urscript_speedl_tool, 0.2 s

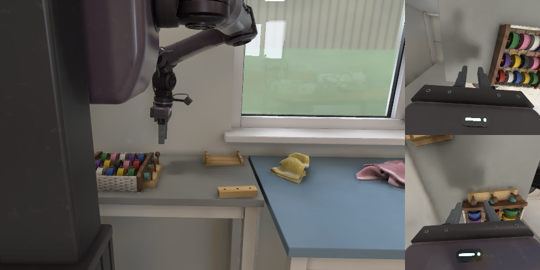R -141 287 985, -5 100 1, -1 1 -100, 50. L -482 265 922, 0 100 0, 100 0 -1, 24. Camera 411, 0 27 96, 100 -1 0

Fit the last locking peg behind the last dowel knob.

speedl(in_tool([0.117, -0.002, -0.128, 0.00, 0.00, 0.00]), a=5) # right
rq_move(139) # right
speedl(in_tool([0.000, 0.000, 0.000, 0.00, 0.00, 0.00]), a=5) # left
rq_move(198) # left
